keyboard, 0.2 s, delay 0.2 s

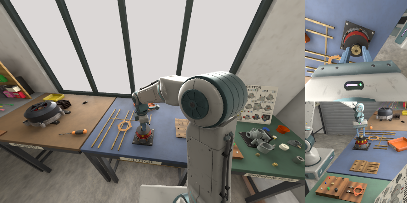R -59 511 423, 0 100 0, 29 0 -96, 37. Base. Camera 618, 0 60 80, 100 0 0

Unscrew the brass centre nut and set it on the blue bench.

> r1 e20
